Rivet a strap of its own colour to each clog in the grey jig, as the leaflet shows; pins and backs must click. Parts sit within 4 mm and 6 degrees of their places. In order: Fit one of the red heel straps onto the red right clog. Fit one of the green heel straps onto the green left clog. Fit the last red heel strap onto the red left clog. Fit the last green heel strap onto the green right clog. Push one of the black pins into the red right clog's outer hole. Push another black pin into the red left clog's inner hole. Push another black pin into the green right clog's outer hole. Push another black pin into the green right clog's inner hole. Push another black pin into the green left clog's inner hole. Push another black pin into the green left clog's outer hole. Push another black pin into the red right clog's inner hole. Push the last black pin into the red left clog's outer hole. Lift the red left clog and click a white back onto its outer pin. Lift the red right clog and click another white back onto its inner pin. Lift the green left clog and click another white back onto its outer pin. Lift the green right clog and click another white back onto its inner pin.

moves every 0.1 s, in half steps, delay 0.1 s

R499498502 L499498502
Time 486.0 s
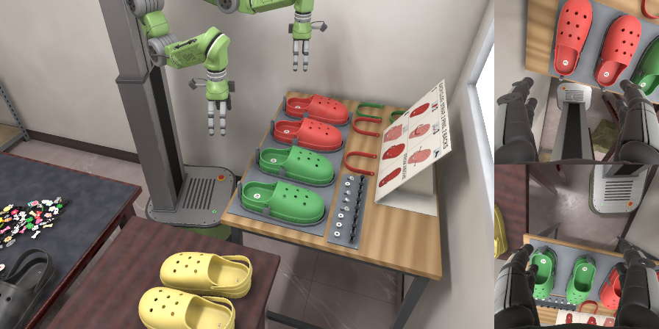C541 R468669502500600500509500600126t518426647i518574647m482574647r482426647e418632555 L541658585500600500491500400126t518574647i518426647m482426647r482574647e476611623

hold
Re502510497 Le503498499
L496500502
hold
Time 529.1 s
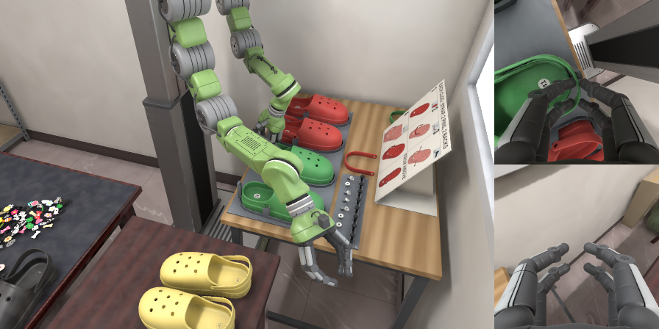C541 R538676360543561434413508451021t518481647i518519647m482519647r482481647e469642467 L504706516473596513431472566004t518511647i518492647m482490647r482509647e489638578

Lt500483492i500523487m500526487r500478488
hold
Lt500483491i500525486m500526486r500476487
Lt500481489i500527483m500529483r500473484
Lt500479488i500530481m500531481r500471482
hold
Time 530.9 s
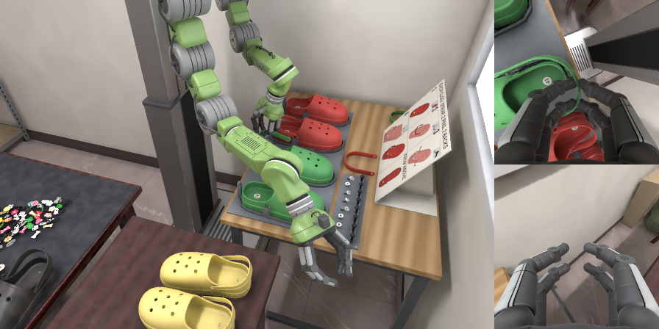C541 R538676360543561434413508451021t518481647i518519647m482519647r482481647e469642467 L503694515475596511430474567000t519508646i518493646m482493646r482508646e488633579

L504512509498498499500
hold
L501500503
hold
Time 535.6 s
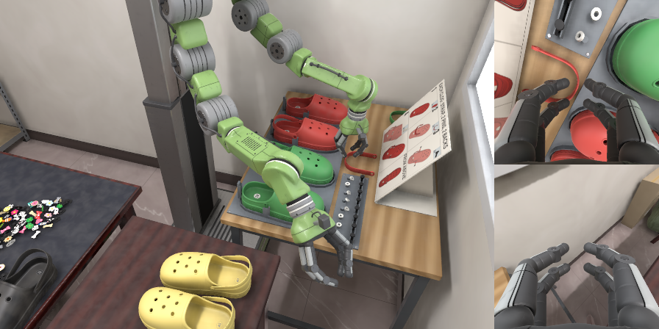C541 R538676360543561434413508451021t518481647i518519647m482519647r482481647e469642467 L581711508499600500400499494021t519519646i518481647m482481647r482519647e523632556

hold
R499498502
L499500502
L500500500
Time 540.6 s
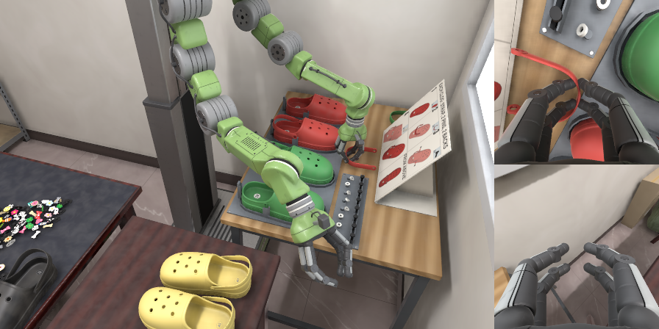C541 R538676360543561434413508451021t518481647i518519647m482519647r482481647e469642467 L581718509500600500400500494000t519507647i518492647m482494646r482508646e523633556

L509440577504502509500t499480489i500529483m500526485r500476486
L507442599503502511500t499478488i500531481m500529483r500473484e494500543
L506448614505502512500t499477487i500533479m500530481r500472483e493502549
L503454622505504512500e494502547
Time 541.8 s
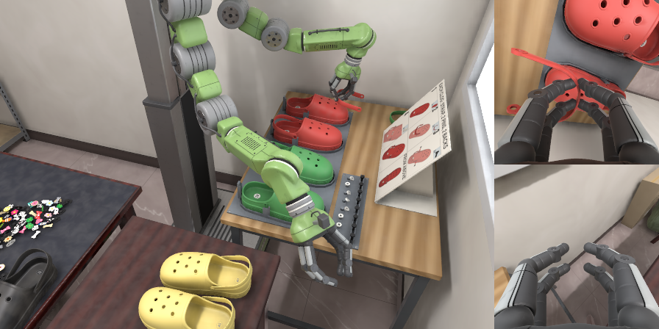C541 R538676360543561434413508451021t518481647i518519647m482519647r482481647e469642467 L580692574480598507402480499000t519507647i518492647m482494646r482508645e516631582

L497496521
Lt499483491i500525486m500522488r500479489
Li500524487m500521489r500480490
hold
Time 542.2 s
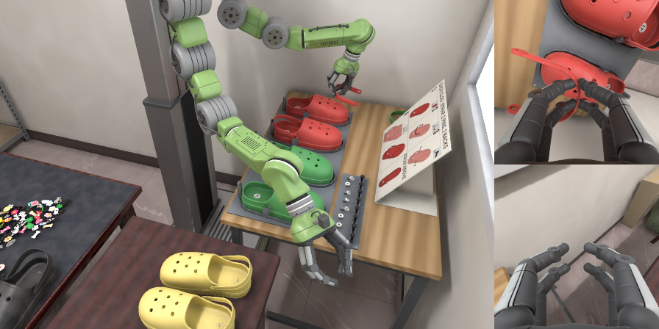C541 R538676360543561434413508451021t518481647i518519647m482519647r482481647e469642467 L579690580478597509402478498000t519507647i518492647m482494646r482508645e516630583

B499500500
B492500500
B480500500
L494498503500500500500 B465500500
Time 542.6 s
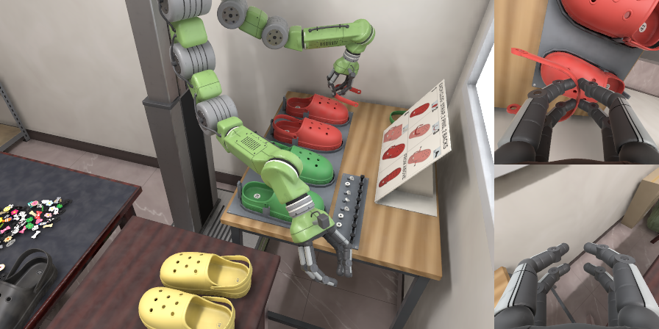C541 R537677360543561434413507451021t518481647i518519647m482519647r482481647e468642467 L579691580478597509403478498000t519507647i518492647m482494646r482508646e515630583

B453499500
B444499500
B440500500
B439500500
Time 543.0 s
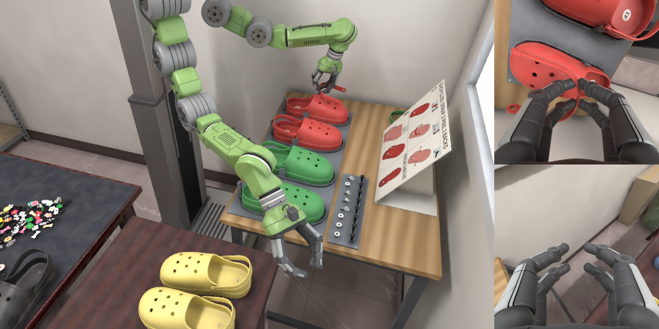C541 R519676367543561434413508451021t518481647i518519647m482519647r482481647e450643474 L561691586477597509403477498000t519507647i518492647m482494646r482508646e497630589

L505502499 B443500500
B451500501
B463500501
B476500500
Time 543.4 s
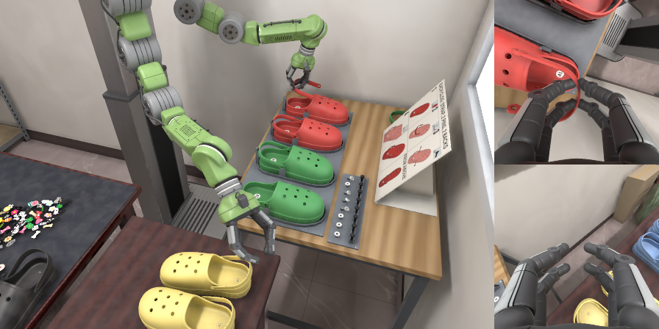C541 R496676375543561434413508450021t518481647i518519647m482519647r482481647e428642481 L537690594478597509403478498000t519507647i518492647m482494646r482508646e475630597

B490500499
hold
hold
hold
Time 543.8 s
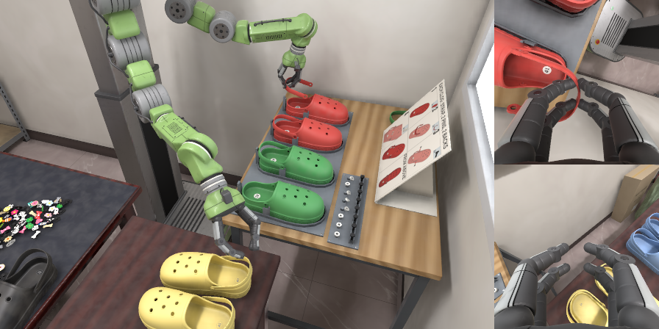C541 R490676377543561434413508451021t518481647i518519647m482519647r482481647e422642483 L531690596478597509402478498000t519507647i518492647m482494646r482508646e469630599

hold
hold
hold
hold
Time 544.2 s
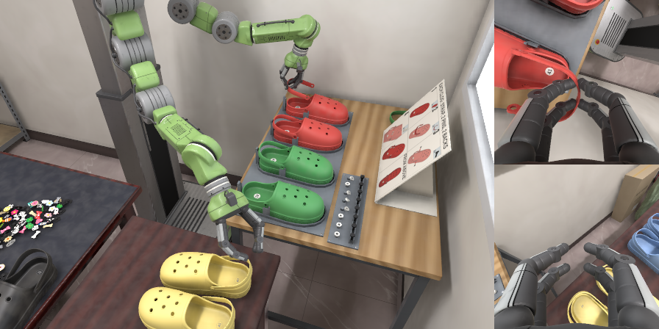C541 R491676377543561434413507451021t518481647i518519647m482519647r482481647e422642484 L532691596477597509403477498000t519507647i518492647m482494646r482508646e469630599

hold
hold
L503514499
L500526500i500525486
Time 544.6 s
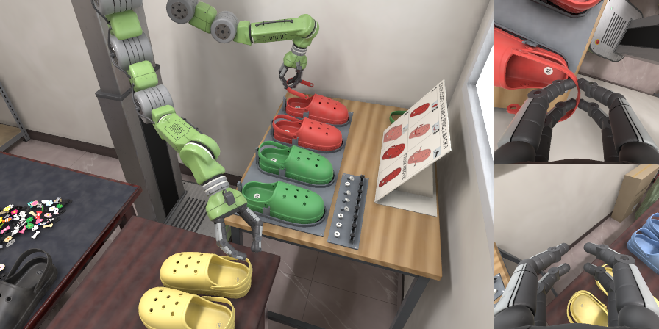C541 R491676377543561434413508451021t518481647i518519647m482519647r482481647e422642483 L532691596477597509403477498000t519507647i518492647m482494646r482508646e469630599

L500528500
L499520502
L500510500
hold
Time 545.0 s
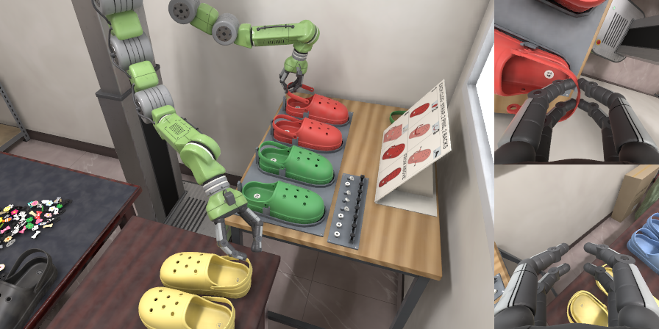C541 R490676377543561434413508451021t518481647i518519647m482519647r482481647e422642483 L532696596477597509403477498000t519507647i518492647m482494646r482508646e470632599

hold
hold
L496508502
L496518502500502500500
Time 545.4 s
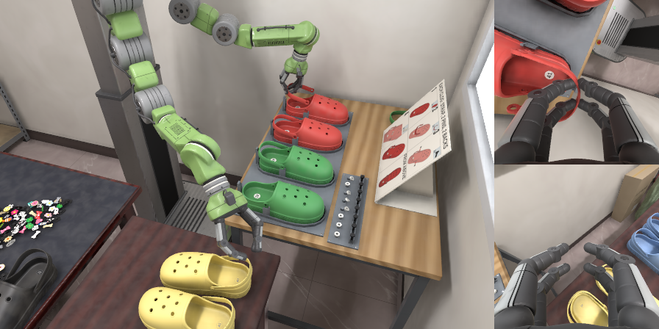C541 R491676377543561434413508451021t518481647i518519647m482519647r482481647e422642483 L533696595477597509403477498000t519507647i518492647m482494646r482508646e470632599

L496524502
L496524502
L496524502498500499500
L499522502
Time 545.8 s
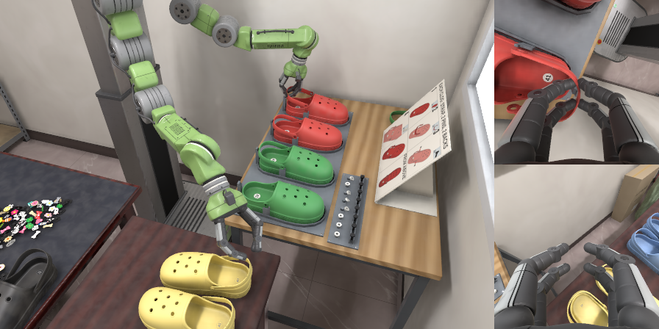C541 R491676377543561434413508451021t518481647i518519647m482519647r482481647e422642483 L532701596477597509403477499000t519507647i518492647m482494646r482508646e470634599

L499520502
L499516502
L497512501
L497508501500500500500t499487494i500520490m500517492r500485493
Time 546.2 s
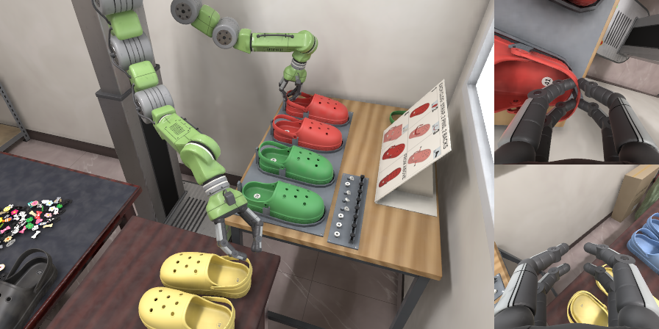C541 R491676377543561434413508451021t518481647i518519647m482519647r482481647e422642483 L532706596478597509403477499000t519507647i518492647m482494646r482508646e470636599

Lt500496498i500507497m500506498r500495498
Lt500501500i500499500m500499500r500501500
Lt500501500i500499500
Lt500502500i500498500m500499499r500502500
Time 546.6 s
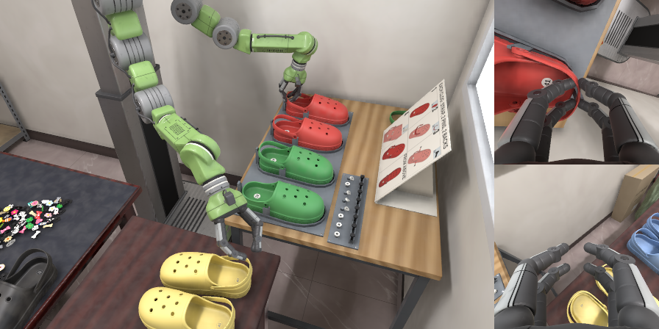C541 R491676377543561434413508451021t518481647i518519647m482519647r482481647e422642483 L532706596478597509403478499003t519509647i518491647m482492647r482509646e470636599

Lm500498499r500503500
Lt500506500i500495500m500494500r500507501
Lt500506499i500493499m500492500r500511501
Lt499505499i500495499r500512502
Lm500497500r500510502
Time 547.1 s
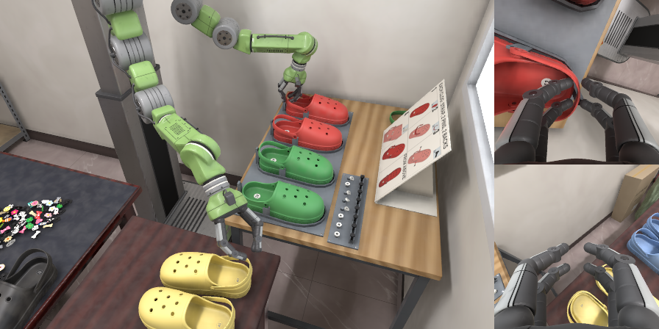C541 R491676377543561434413508451021t518481647i518519647m482519647r482481647e422642483 L532707596477597509403477499014t519515647i518485647m482486647r482516646e470636599

Lr500503501
Lr500497500
Lr500494499
hold
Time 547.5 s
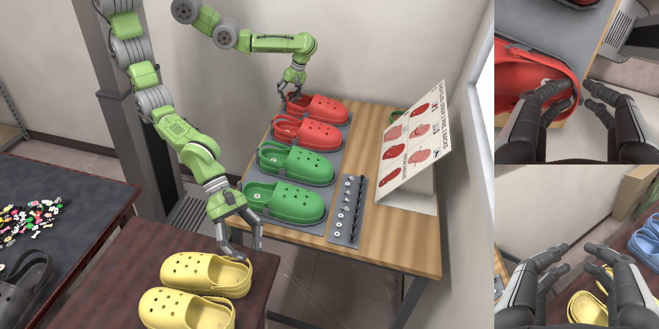C541 R491676377543561434413508451021t518481647i518519647m482519647r482481647e422642483 L532707596477597509403477499017t518516646i518484646m482484646r482520647e470636599

Lr500497500
R493496500 L499498502
R466492499500504504500 L499490502
R438486496501508510500 L499480502t500503500i500497500m500497500r500503500
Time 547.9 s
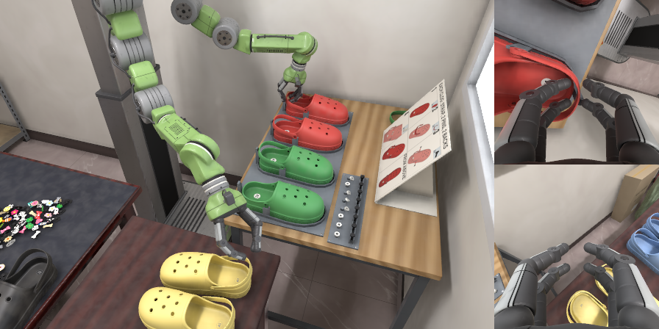C541 R489676377543561434413507451021t518481647i518519647m482519647r482481647e422642484 L532706596477597509403477499017t518516646i518484646m482484646r482516647e470636599

R410480492502512513500 L503468502
R390476490503516515500 L511458502498504499500
R377476489503518518500 L530446501497510498500r500501500
R374474487502518520500 L551436499496514495500
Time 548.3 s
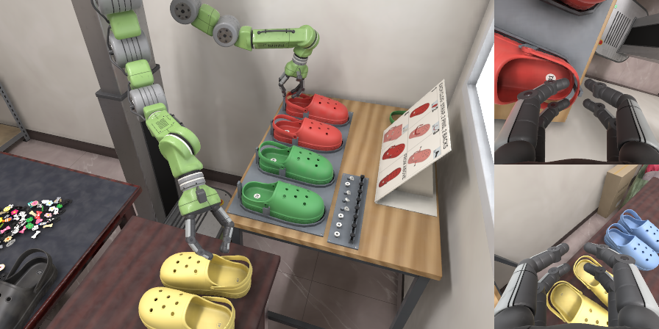C541 R469672374530566431409499459021t518481647i518519647m482519647r482481647e417643486 L534699596478597508402478501022t518519646i518481646m482481647r482519647e471634599

R374474487504518521500 L574428499492520493500
R374474487504518521500 L591424499492526491500
R371474488504520521500e490494497 L602420499491528488500e577460498
R369474487502520520500e492494493 L604420500491530488500e580456498
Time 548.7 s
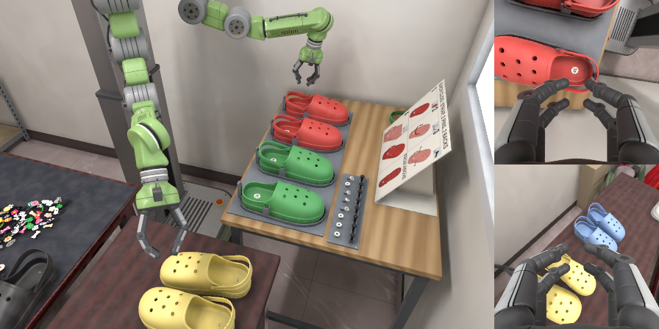C541 R442667371511571430405487471021t518481647i518519647m482519647r482481647e413642487 L551684595485599506403484518022t518519646i518481646m482481647r482519647e482626599

R369474487502518520500 L604420500491530488500
R369472487502518520500 L601420501492528486500
R369472487503518523500 L590428501494526487500
R371474488503518523500 L574440499494522490500
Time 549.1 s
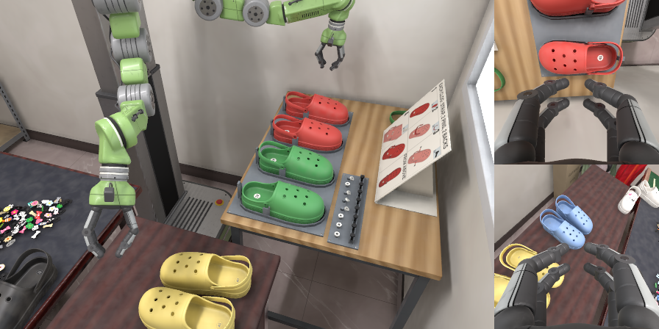C541 R414662368492572431405474483021t518481647i518519647m482519647r482481647e409640485 L574667595494600502408494539023t518519646i518481646m482481647r482519647e499615599

R371476488502520520500 L553458500496516491500
R369474487502520520500 L534472501497510494500
R369474487502518520500 L513486501
R372474486502518520500 L502494501499500497500
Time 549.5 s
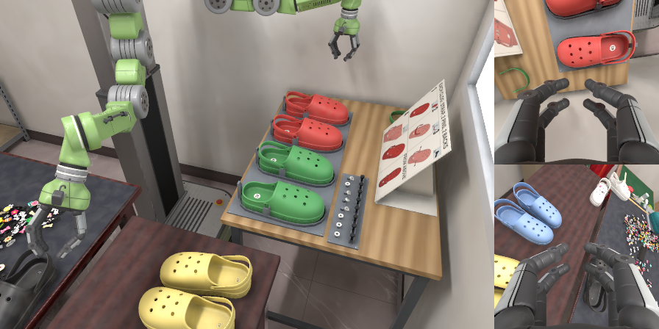C541 R386657365473571435409460495021t518481647i518519647m482519647r482481647e405638479 L585659595499600500413499549023t518519646i518481646m482481647r482519647e508605599

R372476486502518520500
R372474486502518520500
R371474488504518521500 L499500502
R374474487502518520500
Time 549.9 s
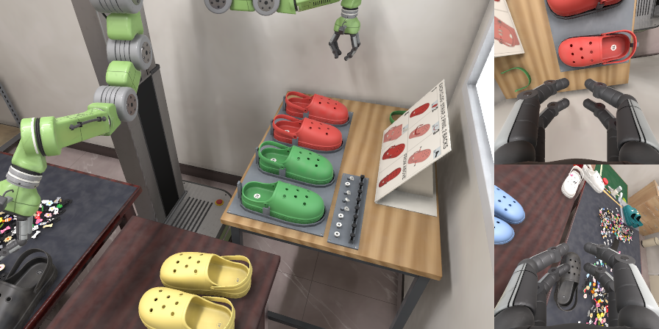C541 R358651362455568442415448505021t518481647i518519647m482519647r482481647e399634472 L585659595500600500413500549023t518519646i518481646m482481647r482519647e508605599

R374476487502518520500
R375476488502518520500
R389478489502516517500
R408480491501512514500
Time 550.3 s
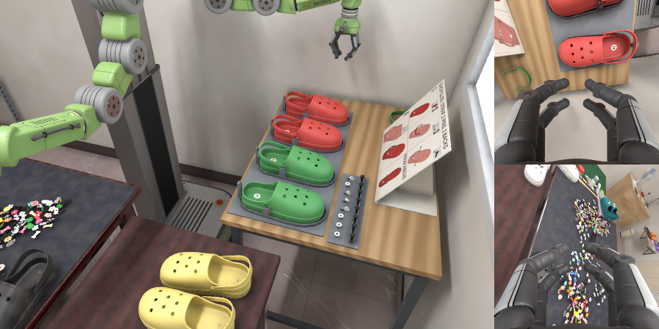C541 R330646359439562450424436514021t518481647i518519647m482519647r482481647e391629463 L585659595500600500413500549023t518519646i518481646m482481647r482519647e508605599

R434486494501508510500
R458490497500506507500
R479494500
hold
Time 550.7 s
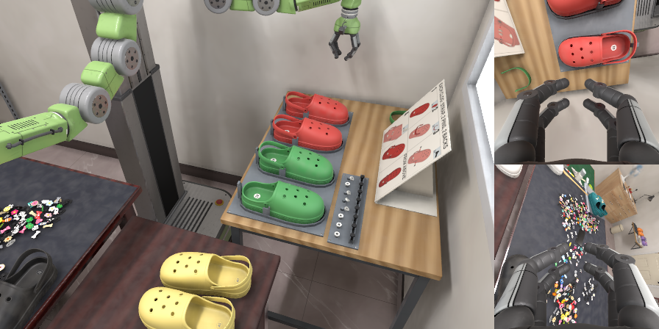C541 R318644358432558455430431518021t518481647i518519647m482519647r482481647e386624457 L585659595500600500413500549023t518519646i518481646m482481647r482519647e509605599

hold
hold
R499498502 B502500500
B509502500
B518503500
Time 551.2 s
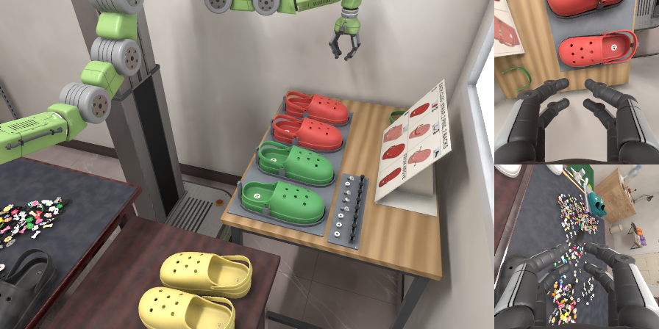C541 R318644357432558455430431518021t518481647i518519647m482519647r482481647e386624457 L585659595500600500413500549023t518519646i518481646m482481647r482519647e509605599

B528505500
B536506500
B544508500
B549509500
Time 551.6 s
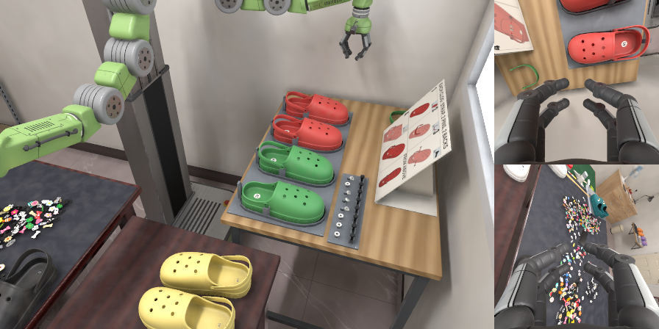C541 R330644355432558455430431518021t518481647i518519647m482519647r482481647e397624455 L597659592500600500413500549023t518519646i518481646m482481647r482519647e520605597

B552509499
B553509499
B553509500
B550509500
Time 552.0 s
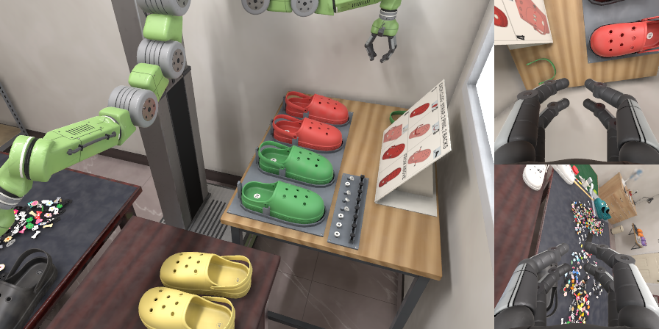C541 R353644352432557455430431518021t518481647i518519647m482519647r482481647e418624451 L621659588500600500413500549023t518519646i518481646m482481647r482519647e542605593

B545508500
B539507500
B532506500
B524504500
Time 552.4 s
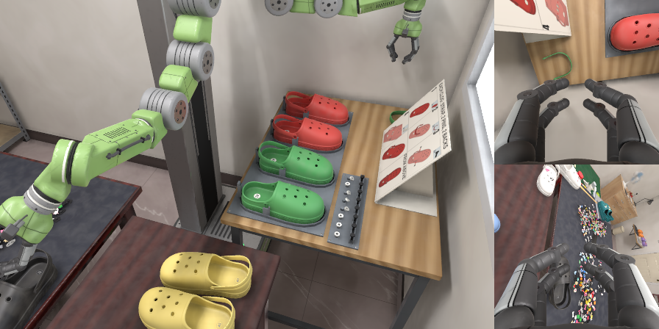C541 R372644348432557455430431518021t518481647i518519647m482519647r482481647e438624448 L640660585499600500413499549023t518519646i518481646m482481647r482519647e561605590

B514502500
hold
hold
hold
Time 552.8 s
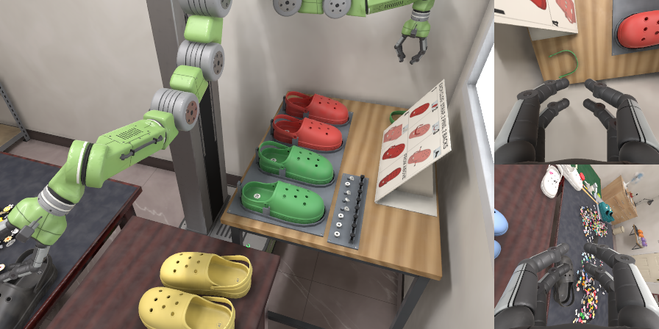C541 R377644347432557455430431518021t518481647i518519647m482519647r482481647e445624447 L645659584499600500413500549023t518519646i518481646m482481647r482519647e568606589

hold
hold
hold
hold
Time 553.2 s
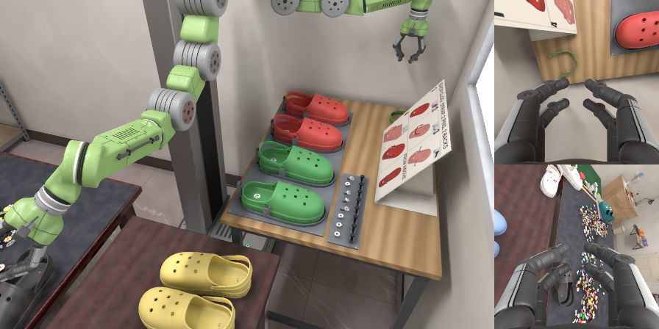C541 R376644348432558455430431518021t518481647i518519647m482519647r482481647e445624447 L644659584500600500413500549023t518519646i518481646m482481647r482519647e568605589

hold
hold
hold
R498502503 L498502503
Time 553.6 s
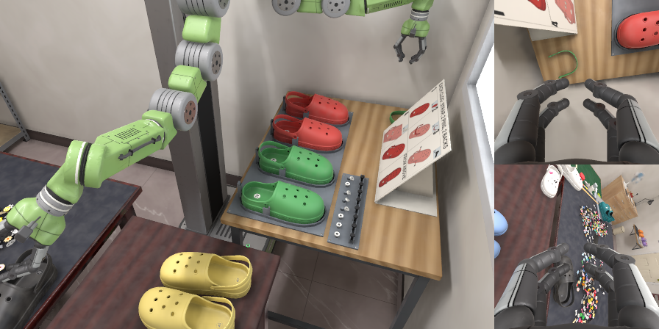C541 R377644348432558455430431518021t518481647i518519647m482519647r482481647e445624447 L644659584500600500413500549023t518519646i518481646m482481647r482519647e568605589

R501510503e503514499 L501512503e503510499
R502522501e501526498 L501526503e503524499
R501534503e501536498 L499536502e500538500
R499542502e502542501 L499542502e500542500
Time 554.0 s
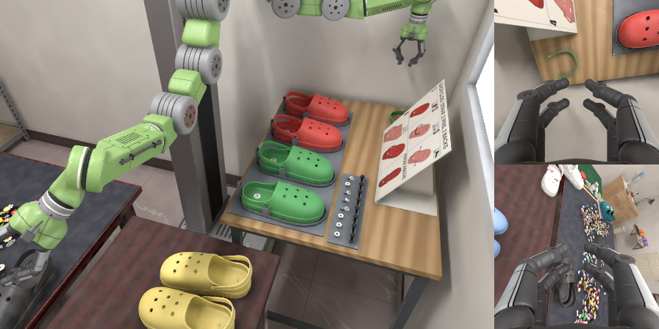C541 R377648347432558455430431518021t518481647i518519647m482519647r482481647e445627447 L644663584500600500413500549023t518519646i518481646m482481647r482519647e568608589

R498552503e502546501 L496552502e500548500
R498550503e502546501 L496550502e500546500
R498544503e502544501 L499546502e501544498
R498538503e500542500 L499540502e503542499
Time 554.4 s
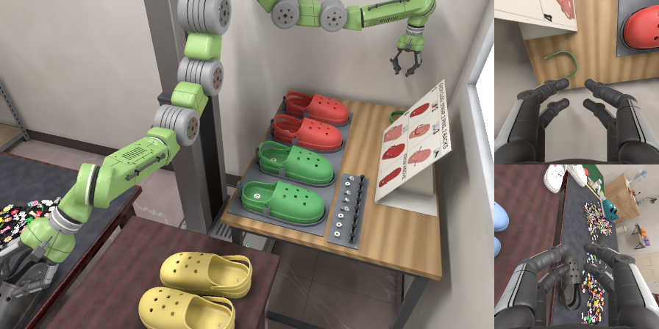C541 R377659348432558455430431518021t518481647i518519647m482519647r482481647e445636447 L644674584500600500413500549023t518519646i518481646m482481647r482519647e568618589

R499538502e500542500 L499540502e500540500
R499540502e500542500 L498542503e500540500
R499538502e500542500 L498540503e502540501
R498538503e500542500 L498538503e503542499
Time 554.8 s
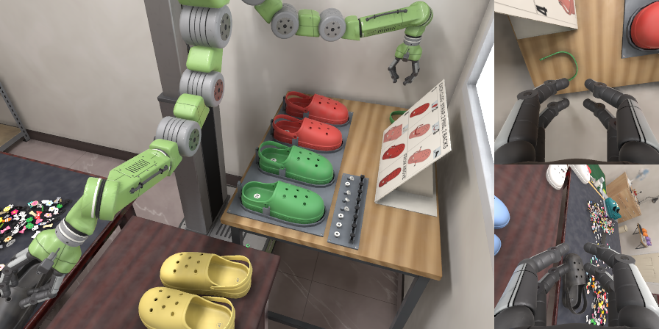C541 R377668347432558455430431518021t518481647i518519647m482519647r482481647e445645447 L644683584500600500413500549023t518519646i518481646m482481647r482519647e568627589

R498540503e500542500 L499540502e503542499
R498540503e500542500 L499542502e503540499
R499538502e500542500 L499540502e501540498
R499540502e501542498 L498540503e500542500
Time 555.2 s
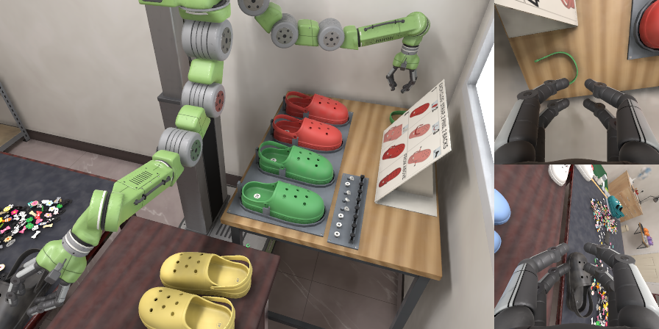C541 R376677348432558455430431518021t518481647i518519647m482519647r482481647e445655447 L644692584500600500413500549023t518519646i518481646m482481647r482519647e568636589

R499540502e500542500 L498540503e500542500
R499540502e500542500 L499540502e503540499
R498538503e500542500 L499540502e503540499
R500536504e500542500 L499538502e501540498
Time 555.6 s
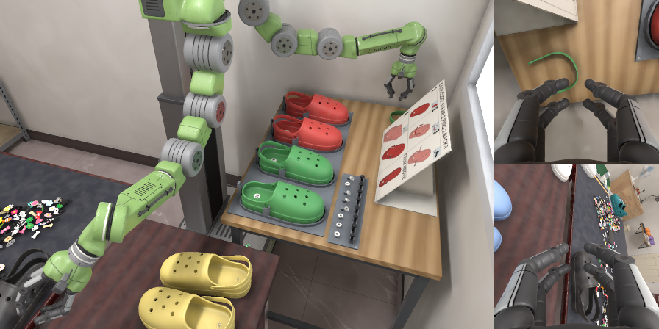C541 R376686347432558455430431518021t518481647i518519647m482519647r482481647e445664447 L644701584500600500413500549023t518519646i518481646m482481647r482519647e568645589

R501526503e501538498 L499528502e503536499
R499514502e501524498 L499514502
hold
L498500503
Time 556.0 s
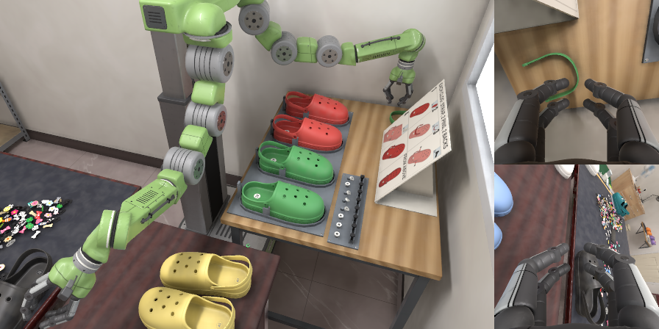C541 R377691348432557455430431518021t518481647i518519647m482519647r482481647e445671447 L644706584500600500413500549023t518519646i518481646m482481647r482519647e568652589

hold
hold
hold
L499514502
L501526503
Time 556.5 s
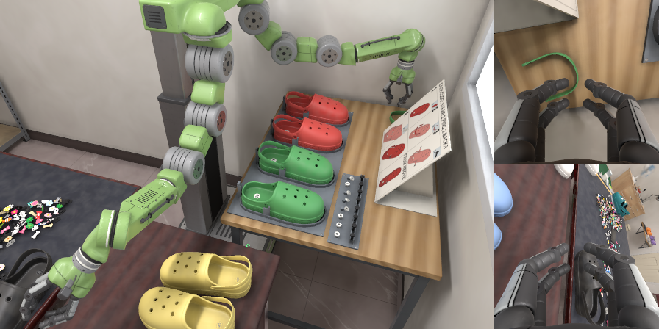C541 R376691348432558455430431518021t518481647i518519647m482519647r482481647e445671447 L644706584500600500413500549023t518519646i518481646m482481647r482519647e568652589

L501528503
L501520503
L501512503
hold
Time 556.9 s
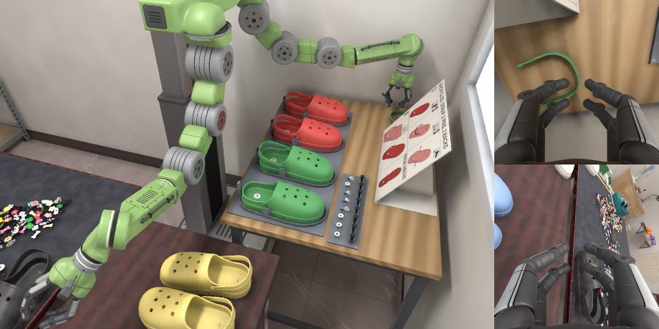C541 R377691348432558455430431518021t518481647i518519647m482519647r482481647e445671447 L645711584500600500413500549023t518519646i518481646m482481647r482519647e568654589

L499498502
hold
L499502502
L499514502
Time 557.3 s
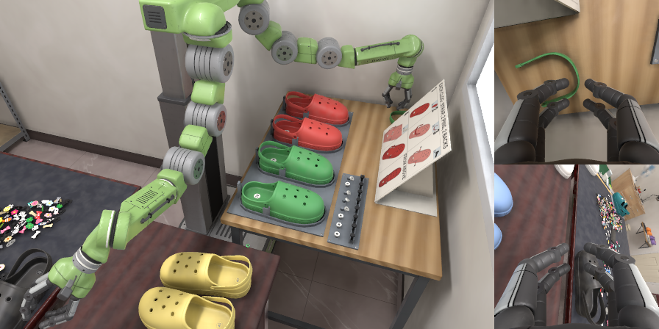C541 R376691348432558455430431518021t518481647i518519647m482519647r482481647e445671447 L645711584500600500413500549023t518519646i518481646m482481647r482519647e568654589

L499528502500502500500
L499538502
L497540501499502497500
L497534501
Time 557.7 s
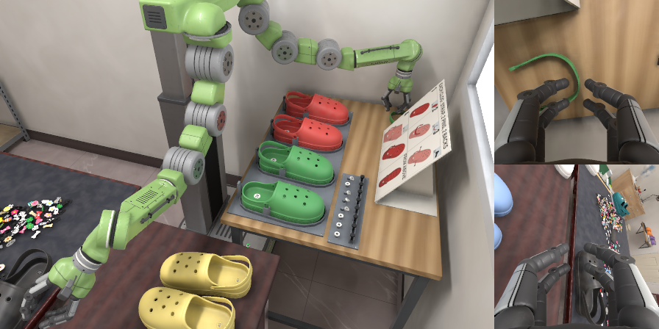C541 R377691348432558455430431518021t518481647i518519647m482519647r482481647e445671447 L645717584499600500413499550023t518519646i518481646m482481647r482519647e568656589

L499528502
L499518502500500500500
L498510503
L499504502
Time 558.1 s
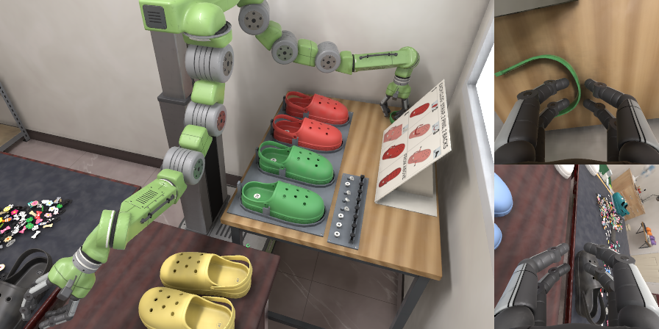C541 R376691348432558455430431518021t518481647i518519647m482519647r482481647e445671447 L645723584500600500413500550023t518519646i518481646m482481647r482519647e568658589

hold
hold
Lt500498500i500502500m500503500r500497500
Lt500496500i500504500m500505500r500495500
Lt500496500
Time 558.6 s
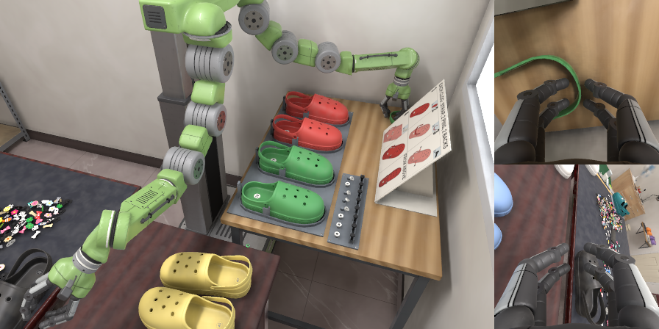C541 R376691348432558455430431518021t518481647i518519647m482519647r482481647e445671447 L645724584500600500413500550022t518519646i518481646m482481647r482519647e568658589

Lt500496500i500504500m500505500r500495500
Lt500496500i500504500m500505500r500495500
Lt500496500i500504500m500505500r500495500
Lt500496500i500504500m500505500r500495500
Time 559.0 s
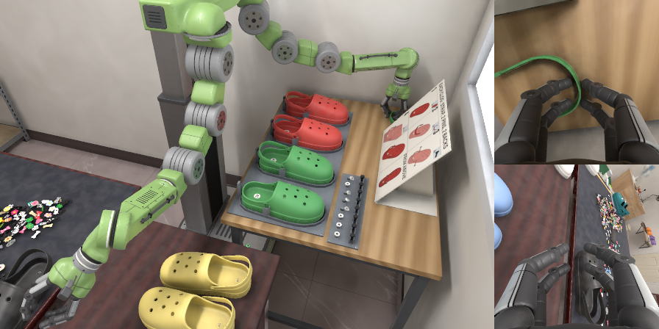C541 R377691348432558455430431518021t518481647i518519647m482519647r482481647e445671447 L645724584500600500413500550012t518514646i518485646m482487647r482513647e568658589

Lt500496500i500504500m500505500r500495500
Lt500496500i500504500m500503500r500497500
Lt500496500i500504500m500500499r500500499
Lt500499500i500501500m500503499r500497499
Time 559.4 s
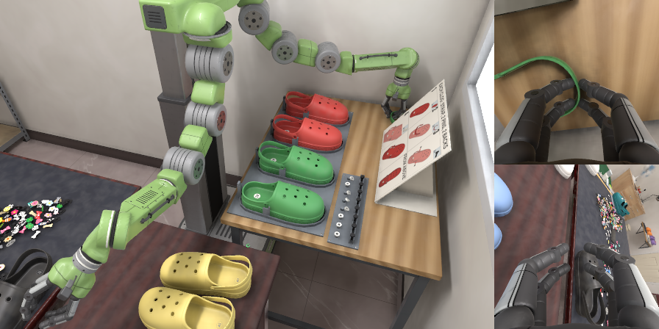C541 R376691348432558455430431518021t518481647i518519647m482519647r482481647e445671447 L645723584500600500413500550004t518509646i518489647m482490647r482509647e568658589

Lt500492496i500513494m500515493r500485493
Lt500484491i500524487m500527486r500473486
Lt500479488i500531481m500533480r500467480
hold
